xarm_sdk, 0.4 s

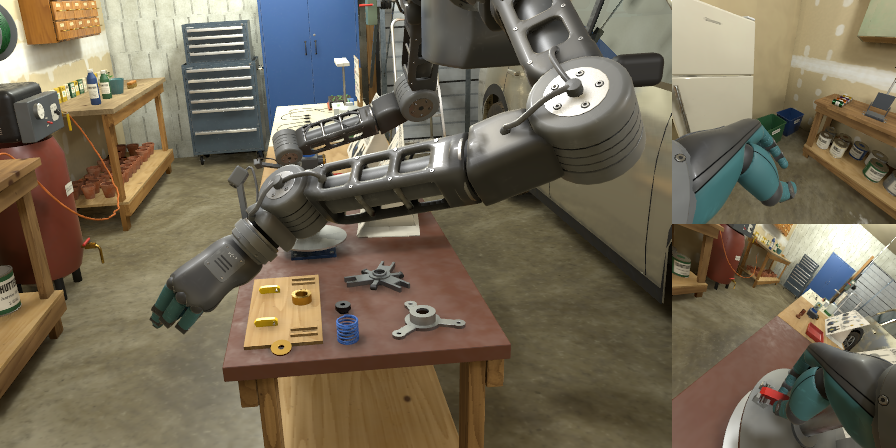R 371 -568 147, -2 -3 -100, 3 -100 3, 1, tips 15 35 124, 16 56 126, 7 45 63, -10 43 56. L 510 396 325, 57 -35 -74, -52 -85 0, 11, tips 15 -28 124, 15 -65 126, 6 -43 74, -10 -41 66. Base. Camera 322 1141 704, -5 -94 -34, -100 7 -6
right.set_servo_cartesian([370.8, -568.5, 147.2, 178.3, 1.5, 1.5])
right.set_gripper_position(7)
right.move_thumb(15.4, 34.6, 124.2)
right.move_index(15.9, 56.1, 125.8)
right.move_middle(6.5, 44.7, 63.0)
right.move_ring(-10.0, 42.7, 55.9)
left.set_servo_cartesian([510.1, 395.8, 324.7, -179.7, -42.0, -31.8])
left.set_gripper_position(99)
left.move_thumb(14.8, -28.2, 124.1)
left.move_index(15.5, -65.3, 125.6)
left.move_middle(5.8, -43.4, 74.0)
left.move_ring(-9.9, -40.7, 66.3)
base.move(0.0, 0.0, 0.0)

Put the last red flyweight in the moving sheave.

right.set_servo_cartesian([369.6, -568.5, 138.3, 178.2, 1.5, 1.5])
right.set_gripper_position(0)
right.move_thumb(15.2, 38.2, 123.1)
right.move_index(16.4, 51.6, 124.3)
right.move_middle(6.5, 44.6, 62.8)
right.move_ring(-10.0, 42.7, 55.8)
left.set_servo_cartesian([509.8, 395.5, 324.5, -179.7, -42.0, -31.8])
left.set_gripper_position(97)
left.move_thumb(14.6, -28.3, 124.1)
left.move_index(16.0, -65.7, 125.6)
left.move_middle(6.2, -43.5, 73.9)
